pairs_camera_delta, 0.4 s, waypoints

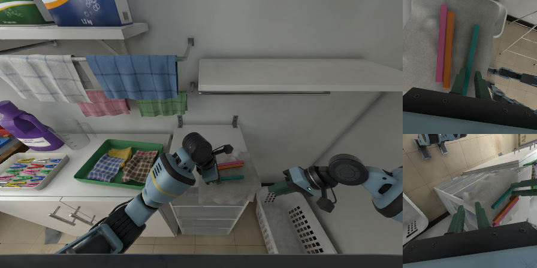R 265 205 484, -56 54 62, -81 -50 -31, 24. L 65 176 534, 38 66 65, 6 68 -73, 21. Base. Head 0 43. Camera 1397, 0 -73 -68

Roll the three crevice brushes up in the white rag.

R: position x=-11 y=-52 z=+18 rotation rx=+0.0 ry=+1.7 rz=+1.6 grip=-11 | L: position x=-11 y=-31 z=-6 rotation rx=+0.6 ry=-1.7 rz=-5.6 grip=-6 | base forward=+0 left=+0 turn_left=+0.0 | head pan=-0.1 tilt=+0.0
